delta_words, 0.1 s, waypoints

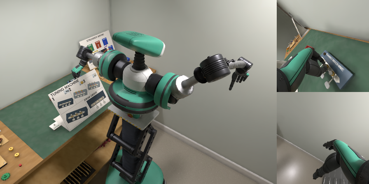R 621 674 956, 0 100 0, 60 0 80, 96, tips 15 -12 123, 21 106 124, 4 106 125, -13 107 122, -28 104 102. L -524 1030 1470, -5 100 -4, 83 6 56, 1, tips 15 -36 124, 16 -59 126, 7 -44 65, -10 -41 58, -22 -41 53. Base. Camera 1092, 3 62 78, 100 -5 0

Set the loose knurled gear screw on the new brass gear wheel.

R right 0 tipaway 0 L down 2 tipaway 0 close 1t501492498i501508498m500500500r501501500l500500500 B500500499
